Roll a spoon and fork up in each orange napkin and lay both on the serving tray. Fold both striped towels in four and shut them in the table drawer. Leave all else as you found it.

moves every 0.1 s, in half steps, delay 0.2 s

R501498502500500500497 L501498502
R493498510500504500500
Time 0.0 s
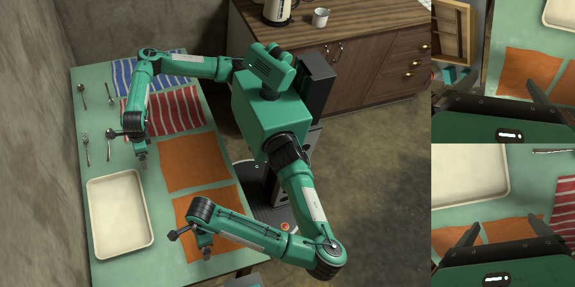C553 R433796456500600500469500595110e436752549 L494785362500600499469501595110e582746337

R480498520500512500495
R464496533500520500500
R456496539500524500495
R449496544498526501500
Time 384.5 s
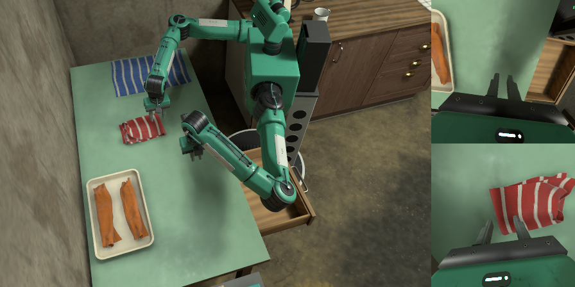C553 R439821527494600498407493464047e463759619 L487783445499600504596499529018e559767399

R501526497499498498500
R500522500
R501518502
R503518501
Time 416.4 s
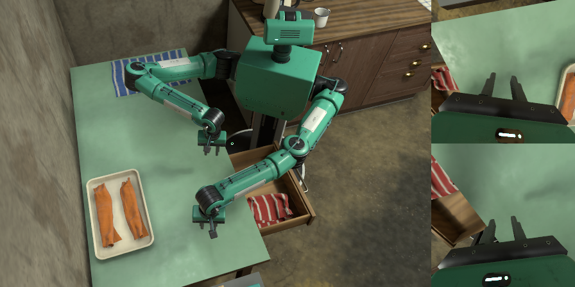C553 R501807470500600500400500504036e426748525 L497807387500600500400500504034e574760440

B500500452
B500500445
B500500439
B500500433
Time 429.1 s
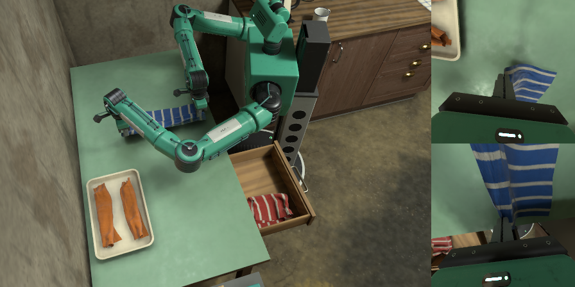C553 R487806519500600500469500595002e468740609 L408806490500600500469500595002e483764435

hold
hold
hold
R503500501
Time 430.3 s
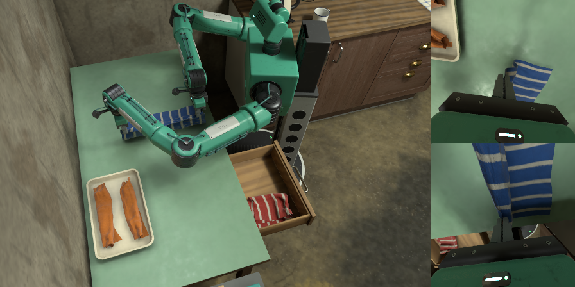C553 R487807522502600492473508596002e467742618 L407806498502600492474508596002e476762444

R500518535487502495500 L497516552488502497500
R498528540484500494500 L494526551483500496500
R494536546481500495500 L491536550481500495500
R493542549479500496500 L492542552478500494500e468504577
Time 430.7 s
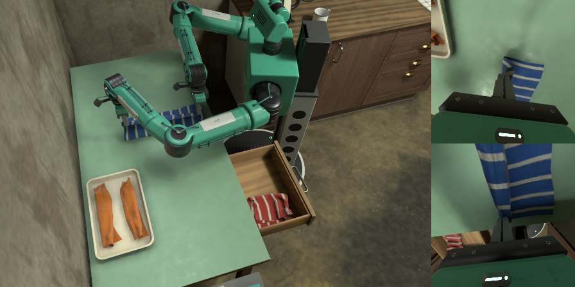C553 R488810528504598483477518596002e465747630 L406808509504598483477517596002e469762455

R491542550478500494500 L492544552479500496500e467502584
R493540549480500494500 L492540552479502496500e472496586
R493538544481500495500 L492538547481502497500e477500582
R496530535486500498500 L494528536486500498500e485504566
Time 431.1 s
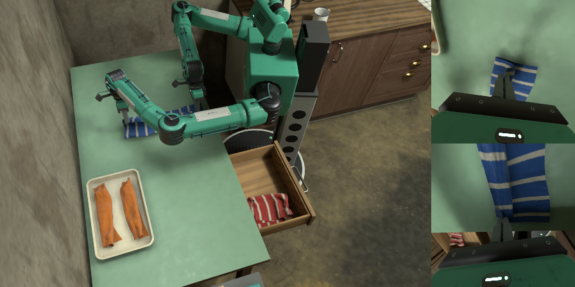C553 R485819538508594468478533592002e467759649 L404817519508594468478533592002e463762471

R499514518 L498514516
R502502504 L501502502
hold
L502498499
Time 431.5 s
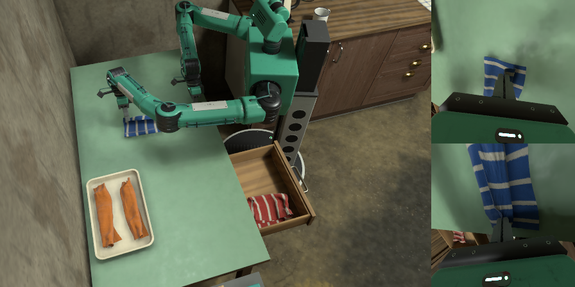C553 R484824544509591460479541589002e469764657 L403822525510591460479541589002e461762479

hold
R504496498 L502496499
R508476479503498501500 L508474474503500501500
R515454459507498501500 L516448447508498503500
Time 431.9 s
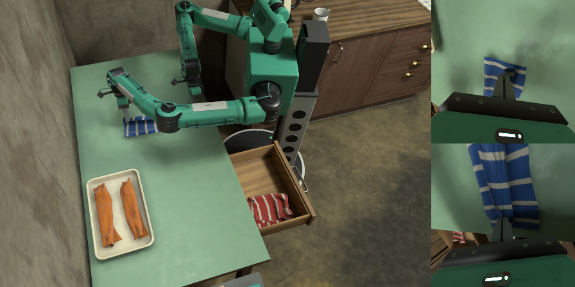C553 R484824544509591461479540589002e469764657 L403822525510591461479540589002e461762479

R519440444510498502500 L523432429510496502500e526448425
R520440441510496502500e488448424 L524434426510496502500e529446428
R519454448512496503500 L524452430512496503500e532468425
R517472455514496502500 L525476437515494504500
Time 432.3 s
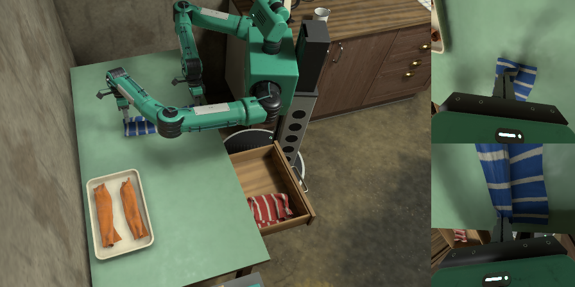C553 R487815535509594466477535591002e466755643 L406813515509593466477536591002e466754465

R511498480510496502500 L514504468510496502500
R503520512 L503524507
R496528535496500500500 L496532535495500498500
R495528537490500498500 L494526540490500498500
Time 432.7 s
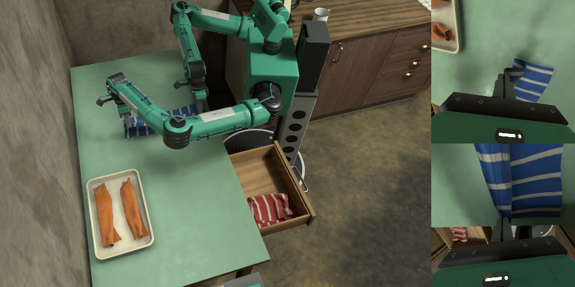C553 R490811528507596474473527592002e465750634 L409810505508596474474527593002e470754455

R496528537488498497500 L495528537488498497500
R495534539485498496500 L495532539486498498500
R493536544484498494500 L493536543483498496500
R492536547484498494500 L492536545483500496500
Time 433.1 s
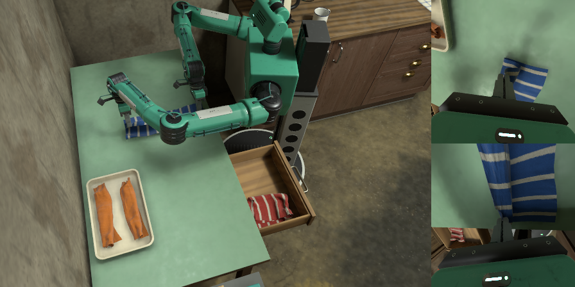C553 R488817535509594467473534590002e466758646 L408817512510594467474534590002e466757465

R494530542485500496500 L492532541486500498500e478518573
R496526535488500497500 L496526535488500497500e484516564
R497520532489498496500 L497520532490500498500e487512560
R495516533490498498500 L495518533490500498500
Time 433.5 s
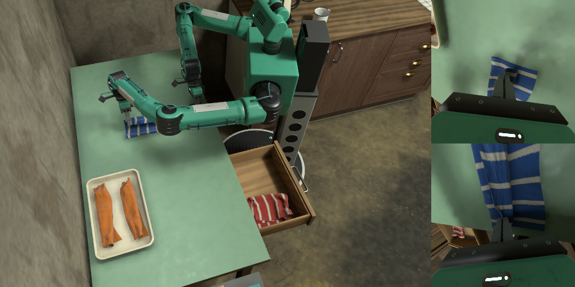C553 R486824544513589457474545586002e470768661 L405824521513589457474545586002e461761479

R494516536490500498500 L493516534490500498500
R494514536492500497500e526520550 L493514534490500498500
R497510523495500498500e517510530 L496508521
R501502508
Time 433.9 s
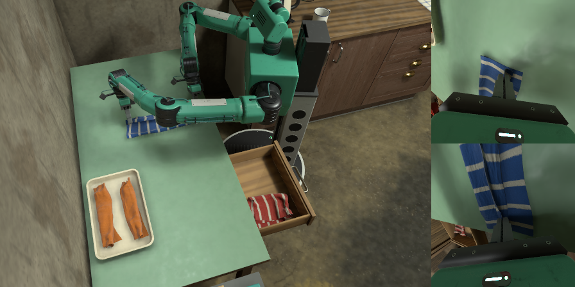C553 R484828551515586451475551582002e475773672 L404828528515586451475551582002e459764491

hold
hold
hold
hold
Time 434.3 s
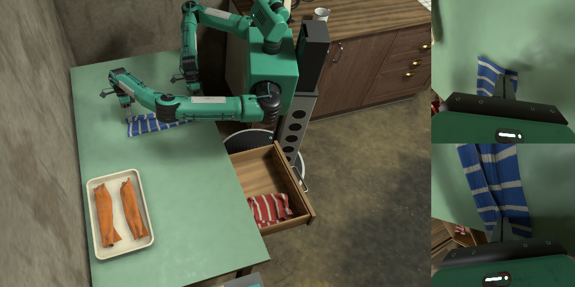C553 R484829553515585449475553581002e476773673 L404829530515585450475553581002e459764492

R499500507 L500500504
R496500511499500498510 L498502510500500500510
R498500510499500498507 L498502510498500501507
R501500506500500500504 L501500506498500501512
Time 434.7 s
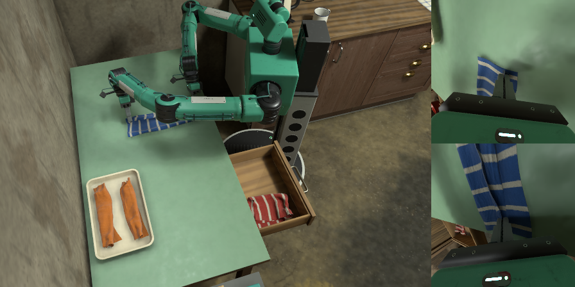C553 R483829554515585449475553581003e477774675 L403829531516585450475552581002e459764494

R502500504
R500500504 L502498504
R496500511 L498500510
R495500519 L495500519
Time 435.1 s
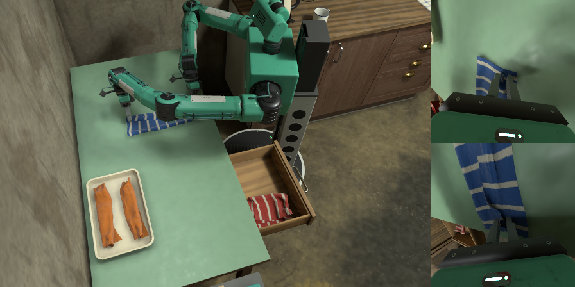C553 R483829556515585449475553581016e477774676 L403829532515585449475553581016e459765495

R493500525 L495502524
R494500527 L495502524
R492498527 L494500527
R490496531 L491498530
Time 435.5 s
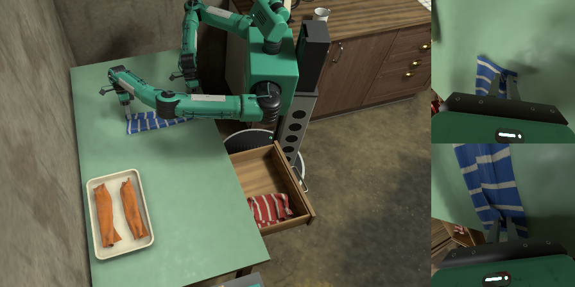C553 R481830560515585449475553581016e480774680 L402829536515585449475553581016e459766501

R489494533 L492494532
R490488533502500499503 L492490532503500501500
R488468532508500503500 L492470532508500503500
R484448533515500504500 L491448530515500504504
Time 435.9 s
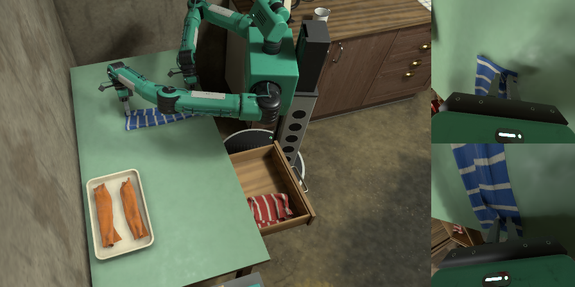C553 R479829567515585449475553581016e485774686 L399829542516585449475553581016e460767509

R484436533518500505500e503442503 L491434530518500505500
R487440530518500505500e502446499 L492438527518500505500
R491462519512500503500e501466502 L495460519512500503500
L501486506505500502500
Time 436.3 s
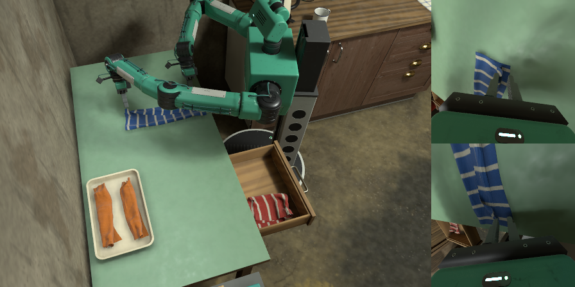C553 R476819574513590458474544586019e486763688 L397819549513590458474544586020e460761511

R500498500 L502500499
hold
hold
hold
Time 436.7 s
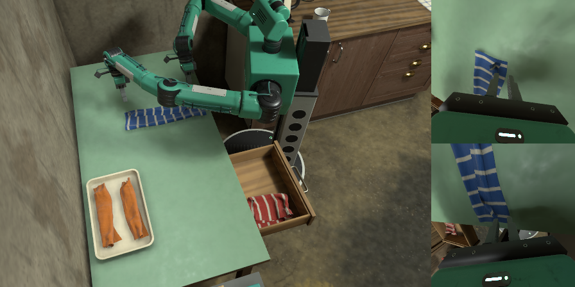C553 R475816576512591461474541587019e486762688 L396816551512591461473540587020e460760511

R503498497 L505496496
R502498495
L505498496
hold
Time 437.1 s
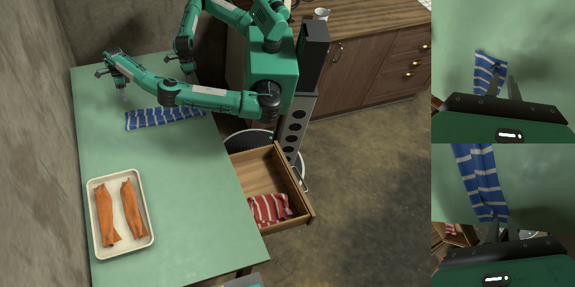C553 R475816576512591461474541587019e486762688 L397816551512591461473541587020e460760510

hold
hold
R508500464511498504505 L517500469512500503504
R514500428524498509511 L531500441523500507509
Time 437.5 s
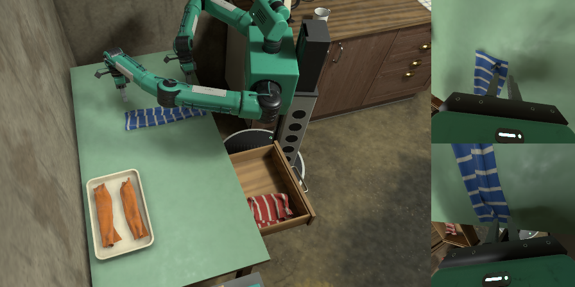C553 R475815575512591461474541587019e486762688 L397816551512591461473541587020e460760510

R516500403533498511500 L537498416533498511500
R517500405538498512504e431440343 L543498418538496512505
R517504414535498511500 L544500426537496510500e534512345
R517508418531500510500 L542506431532498508500e544514362
